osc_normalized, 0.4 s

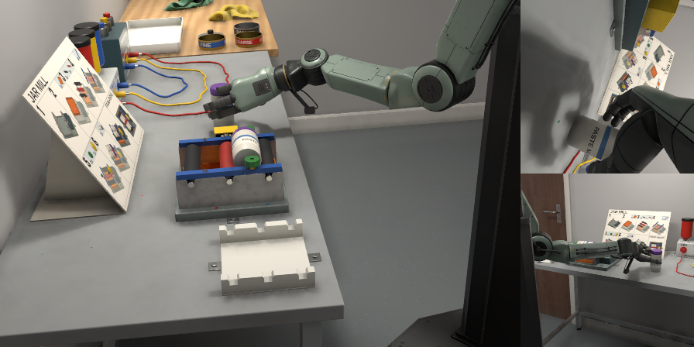R 189 -691 63, -1 -92 -38, 100 -1 0, 74, tips 19 9 148, 31 102 150, 8 103 150, -13 48 80. Base. Camera 1210 492 646, -62 -65 -45, -70 71 -5

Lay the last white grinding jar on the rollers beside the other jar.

[0.001, -0.003, 0.001, 0.000, 0.000, 0.000, -0.12, -0.001, 0.046, 0.000, 0.000, -0.032, 0.000, 0.000, -0.032, 0.000, 0.000, 0.000, 0.000, 0.000, 0.000, 0.000]
